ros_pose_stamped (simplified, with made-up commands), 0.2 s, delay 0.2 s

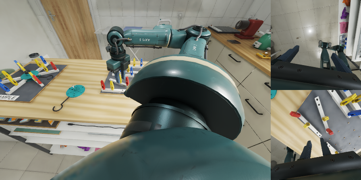R 317 -426 118, 2 0 -100, -21 -98 0, 30. L 292 319 165, 0 0 -100, 0 -100 0, 110. Base. Head -65 45. Camera 64 -74 457, 30 -64 -70, -90 -43 0
right_pose: {position: {x: 0.3173, y: -0.4258, z: 0.1181}, orientation: {x: -0.995, y: 0.103, z: -0.008, w: 0.001}}
right_gripper: {position: 0.0297}
left_pose: {position: {x: 0.2920, y: 0.3194, z: 0.1649}, orientation: {x: 1.000, y: 0.000, z: 0.001, w: 0.002}}
left_gripper: {position: 0.1100}
base: {forward: 0.0000, left: 0.0000, turn_left: 0.000}
head: {pan: -1.128, tilt: 0.781}

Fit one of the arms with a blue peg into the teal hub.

right_pose: {position: {x: 0.2245, y: -0.4615, z: 0.1219}, orientation: {x: -0.993, y: -0.117, z: -0.006, w: -0.001}}
left_pose: {position: {x: 0.2921, y: 0.3197, z: 0.1651}, orientation: {x: 1.000, y: 0.000, z: 0.001, w: 0.002}}
base: {forward: 0.0000, left: 0.0001, turn_left: 0.000}
